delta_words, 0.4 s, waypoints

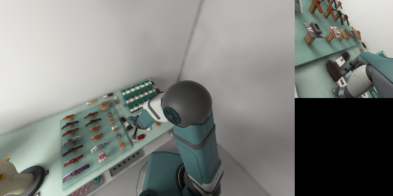R -103 700 319, 7 99 8, -77 0 64, 20, tips 15 23 124, 15 71 125, 6 43 72. Base. Head 13 50. Camera 715, 0 77 64, 100 0 0

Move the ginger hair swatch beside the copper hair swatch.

R up 25 open 2t500498500i500500500m500500502 B500500500
